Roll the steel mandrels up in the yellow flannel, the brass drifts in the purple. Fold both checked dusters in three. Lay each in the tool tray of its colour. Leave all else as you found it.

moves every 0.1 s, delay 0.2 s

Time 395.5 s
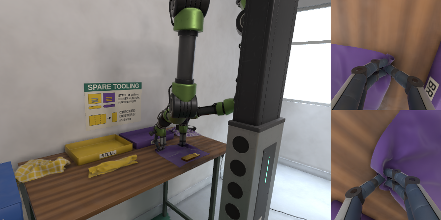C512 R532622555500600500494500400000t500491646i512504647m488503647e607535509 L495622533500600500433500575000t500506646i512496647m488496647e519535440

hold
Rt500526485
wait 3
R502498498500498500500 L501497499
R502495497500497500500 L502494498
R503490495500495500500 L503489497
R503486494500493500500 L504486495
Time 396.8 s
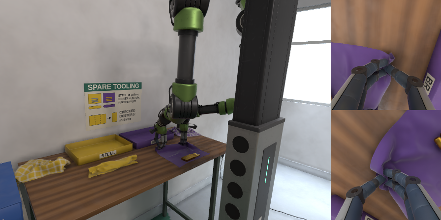C512 R533618553500600500503500400000t500491645i512503646m488503647e611535507 L496617532500600500433500575000t500506646i512496647m488496647e519535437

hold
R501497498
hold
L501499499
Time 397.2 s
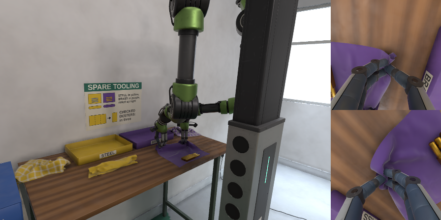C512 R534616552500600500506500400000t500491645i512503646m488503647e612535507 L497615531500600500433500575000t500506646i512496647m488496647e519535436

hold
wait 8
R501499499 L501499499
R502495498500499500500 L503494497
R503490497499497500500 L505488495499500499500
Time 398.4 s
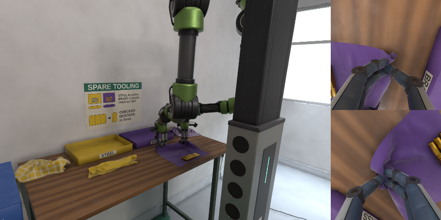C512 R534615552500600500507500400000t500491645i512503646m488503647e613535507 L497615531500600500433500575000t500506646i512496647m488496647e519535436

R506484494499495500500 L509480490
R508479491498493500500 L512474487498500498500
R510477489498492500500 L514471484
R511476488497491500500 L516470483498500498500
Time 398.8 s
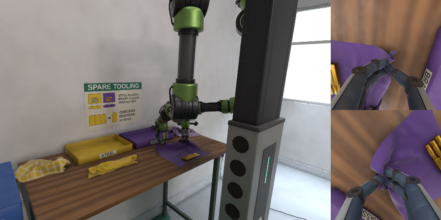C512 R535611551500600499511499401000t500491645i512503646m488503647e616534506 L499610529501600499433501574000t500506646i512496647m488496647e520535432

R511478487497491500500 L517471482498500498500
R512480486497491499500 L517472481498500498500
R513482485498492499500 L518473480498500498500
R514483484498492499500 L519474478498500498500
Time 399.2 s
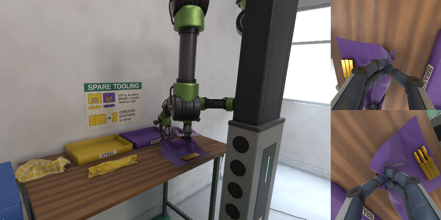C512 R538604547501600496520496402000t500491645i512503646m488503647e622533504 L504600523503600497433504574000t500506646i512496647m488496647e520535426

R515484483498492499500 L521474477498500498500
R516485482498492500500 L522475476498500498500
R517487481497492499500 L523477475498500498500
R518488480497492499500 L523481474497500498500
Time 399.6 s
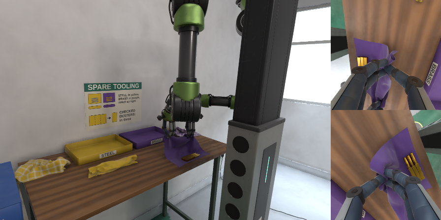C512 R543599541502600494529493405000t500491645i512503646m488503647e628531502 L510592516505600495433507574000t500506646i512496647m488496647e519534420

R519491480497492499500 L523486474
R519493480498492499500 L523491474497500498500
R518496480498492499500 L524496474498500498500
R518499480498493499500 L524501473498500498500
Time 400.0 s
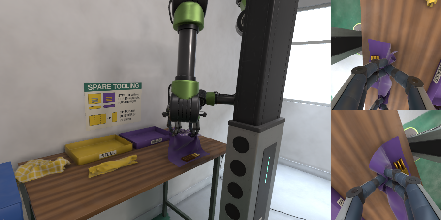C512 R548596535504600491537490408000t500491645i512503646m488503647e635529502 L517587508506600493434509574000t500506646i512496647m488496647e517532413

R518503479498493499500 L525505472498500497500
R518505479497494499500 L526508471497500497500
R518508479497494499500 L526510471497500497500
R518509480497494499500 L525511473497500497500
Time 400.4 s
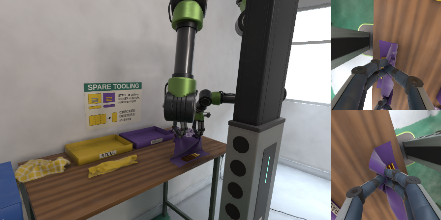C512 R554596528506599490544488411000t500491645i512503646m488503647e642526503 L525588499509599491434513574000t500506646i512496647m488496647e512530407

R518511481498493499500 L523513474497500497500
R517512482498493499500 L522515476497500497500
R516514483498493499500 L521518477497500497500
R515515483498494499500 L520522478497500497500
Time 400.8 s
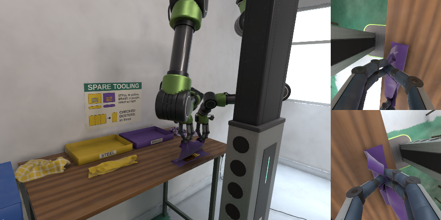C512 R560600521508599487551485415000t500491645i512503646m488503647e648523506 L533593490512598487434517573000t500506646i512496647m488496647e507529404

R514517484498494498500 L519526479497500497500
R513519485498494498500 L517529480497500497500
R512521486498494499500 L516530482497500497500
R511522487498494499500 L514531483497500497500
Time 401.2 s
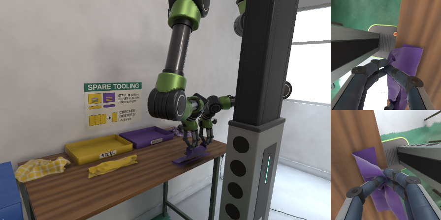C512 R564605517510599486556483419000t500492645i512503646m488503647e650522511 L538600484514598485435521573000t500506646i512496647m488496647e502528405

R511523488498495499500 L513532485497500497500
R510523489498495499500 L511533487
R508521491498496499500 L509531490498500498500
R506519492 L508528492498500498500
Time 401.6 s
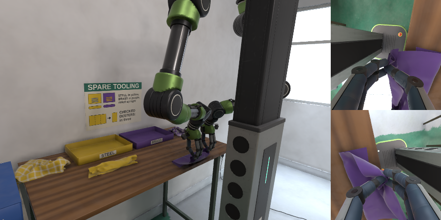C512 R567612513512598485560481423000t500492645i512503646m488503647e651521515 L543610479517597481435525572000t500506646i512496647m488496647e499528407

R505515494499498499500 L505522494
R503512496 L504516496
L502510497
hold
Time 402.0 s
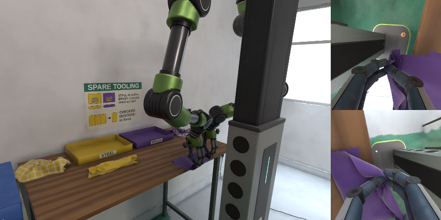C512 R569618511513598484562479425000t500492645i512503646m488503647e649522518 L545618476518596480436527572000t500506646i512496647m488496647e500529409

L500502499
hold
hold
hold
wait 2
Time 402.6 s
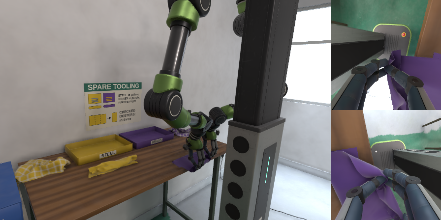C512 R569618511514598484562479425000t500492645i512503646m488503647e649522518 L545619476518596480436527572000t500506646i512496647m488496647e500529410

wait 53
R501500500500501500500 Lt500476486i500519490m500518490
R501500500500503500500 Lt500489493i500506495m500506495
R501500500501505500500 Lt500508499i500489499m500489499
R501500501501507501500 L501500499t500516500i500484500m500483500
R501501501501508500500 Lt500521501i500481501m500481501
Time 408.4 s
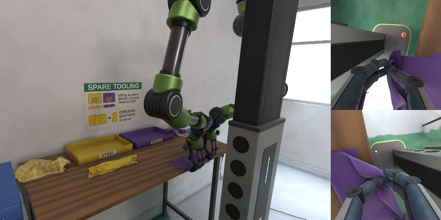C512 R570618511513598484561479423000t500492645i512503646m488503647e649522518 L545619476518596480436527572000t500506644i512494646m488494646e500529410

R502501501501508500500 L502500498t500514501i500487501m500487501
R502501501501508500500 Lt500505500i500494500m500495500
R502500501501509500500 L501499498i500499500m500499500
R502500501500509500500 L500496497
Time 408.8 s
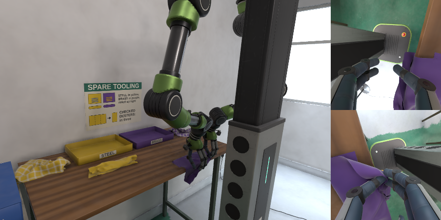C512 R570619511512598484554480418000t500492645i512503646m488503647e649522519 L545619476518596480436527572031t500525645i512477647m488477647e499529410

R502500501500509500500 L499493497
R501500501500509500500 L498491496
R502500501501509500500 L497490497
R502500501501509500500 L497489497
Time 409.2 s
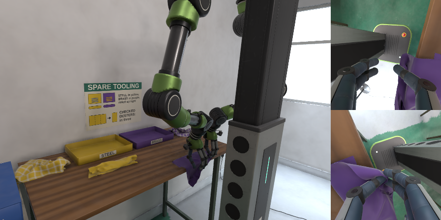C512 R570619512510598483545480413000t500492645i512503646m488503647e649522519 L545617475518596480436527572030t500524645i512477647m488477646e498529409

R502500501501509500500 L496489497
R502500502501509500500 L496489496
R502500501501509500500 L496489496
R501500501501509500500 L497489496
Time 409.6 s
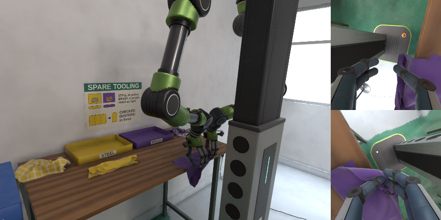C512 R571619512508598483536481409000t500492645i512503646m488503647e649522519 L544614474518596480436527572030t500524645i512477647m488477646e497528407

R501501501501509500500 L497489497
R501501501501509500500 L497489497
R502501501501509500500 L496489497
R502500501500509500500 L496489496
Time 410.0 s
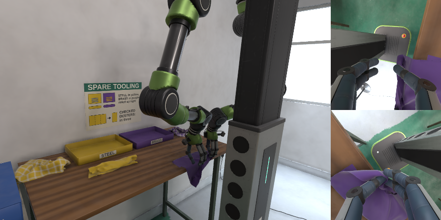C512 R571619512506598483527482405000t500492645i512503646m488503647e648522520 L543610473518596480436527572030t500524645i512477647m488477646e496527405

R503500501500509500500 L497489497
R502500501500509500500 L497489496
R502500501501509500500 L497489497
R502500502501509500500 L496489496
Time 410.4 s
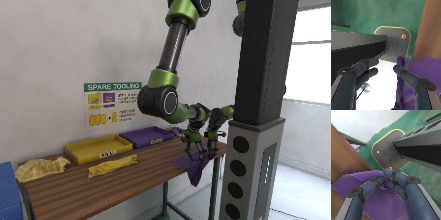C512 R572619513504598483518482403000t500492645i512503646m488503647e648522519 L542607472518596480436527572030t500524645i512477647m488477646e495526403

R502501502501509500500 L497489497
R502501501501509500500 L497489496
R502501501501509500500 L497489497
R502500501501509500500 L497489497
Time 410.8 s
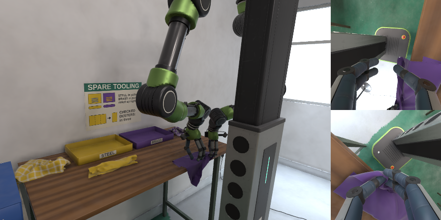C512 R572619513502599484508483402000t500492645i512503646m488503647e648523519 L541603471518596480436527572030t500524645i512477647m488477646e494525401

R502500501500509500500 L496489496
R502500501500509500500 L496489496
R502500501500509500500 L496489496
R502500501501509500500 L497489497
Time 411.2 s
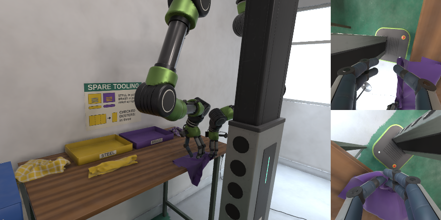C512 R573620514500599484497484401000t500492645i512503646m488503647e648523519 L539600470518596480436527572030t500524645i512477647m488477646e493523399

R502500501501509500500 L497489497
R502501501501509500500 L497489497
R502501501501509500500 L497489497
R502500501501509500500 L497489496
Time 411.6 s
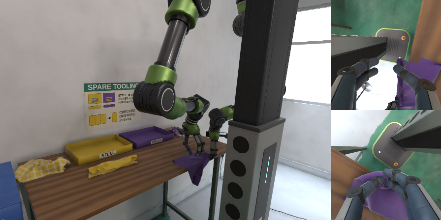C512 R573620514499599485488485402000t500492645i512503646m488503647e648523519 L538596469518596480436527572030t500524645i512477647m488477646e493522397

R502500501501509500500 L497489496
R502500501500509500500 L497489496
R501500501500509500500 L497489497
R502500501500508500500 L497489497
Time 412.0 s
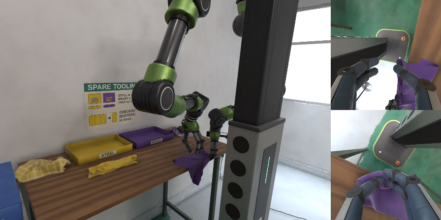C512 R574620515497599486479486403000t500492645i512503646m488503647e647523519 L537593468518596480436527572030t500524645i512477647m488477646e492521395

R502500501501507500500 L497489497
R501500501501505500500 L497489497
R501500501500504500500 L497490497
L498492498
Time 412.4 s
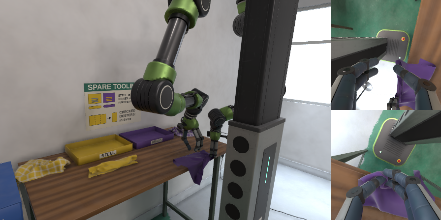C512 R574620515496599487471486405000t500492645i512503646m488503647e647523518 L536589467518596480436527572030t500524645i512477647m488477646e492520394

hold
hold
L500500499
hold
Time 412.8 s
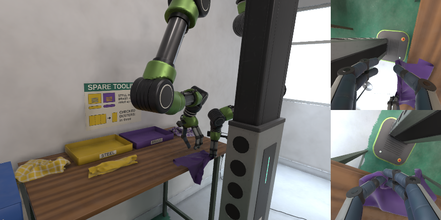C512 R574620515496599486469486406000t500492645i512503646m488503647e647523517 L536588467518596480436527572030t500524645i512477647m488477646e492520393

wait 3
Ri500483490m500479488
Rt500516491i500491494m500488492
Rt500498498i500508499m500506498
Rt500485500i500519500m500517499
Rt500481501i500520501m500520500
Rt500483502m500517501
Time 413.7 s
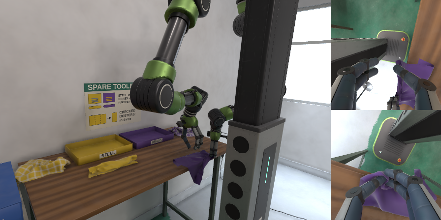C512 R574620515496599486469486406012t500485644i512514646m488513646e647523517 L535588466518596480436527572030t500524645i512477647m488477646e492520393

Rt500493501i500506501m500508501
Rt500499500m500502500
hold
hold
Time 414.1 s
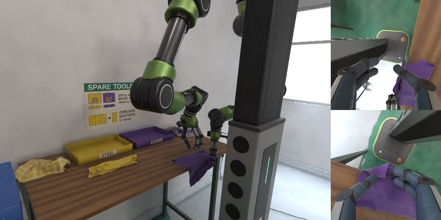C512 R575620515496599486469486406033t500474646i512524647m488524647e647523517 L536588466518596480436527572030t500524645i512477647m488477646e492520393

hold
hold
hold
hold
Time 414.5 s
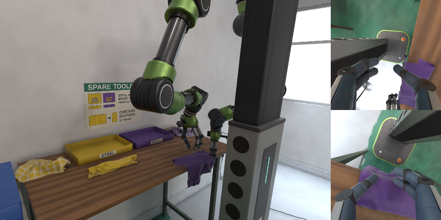C512 R575620515496599486469486406032t500474645i512524647m488524646e647523517 L536588466518596480436527572030t500524645i512477647m488477646e492520393

hold
hold
hold
hold
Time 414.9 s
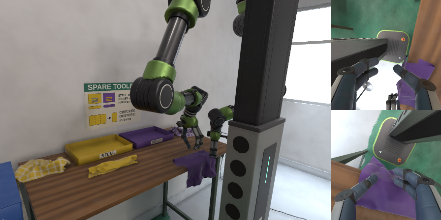C512 R574620515496599486469486406032t500474645i512524647m488524646e647523517 L536588466518596480436527572030t500524645i512477647m488477646e492520393

hold
hold
hold
R501499500t500499500i500501500m500501500 Lt500501500i500499500m500499500
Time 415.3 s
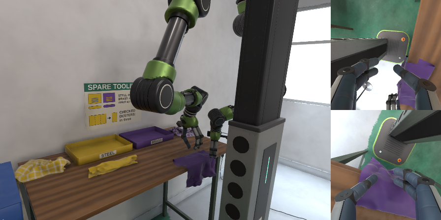C512 R574620515496599486469486406032t500474645i512524647m488524646e647523517 L536588466518596480436527572030t500524645i512477647m488477646e492520393

R503493499500498500500t500497500i500503500m500503500 L501503502t500504500i500496500m500496500
R506486499500496500500 L502506505
R508480499500493500500 L503512508
R509477499500491500500 L503515511
